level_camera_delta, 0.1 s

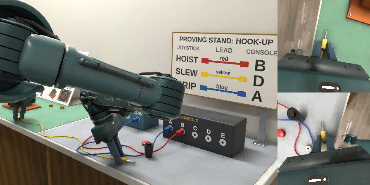R -57 391 813, 37 92 -10, -26 0 -96, 17. L -520 389 1206, -29 92 25, 64 -1 77, 20. Base. Camera 406, 0 23 97, 100 0 0

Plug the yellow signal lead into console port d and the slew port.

R501502502501500500490 L500500500500500500487 B500500500
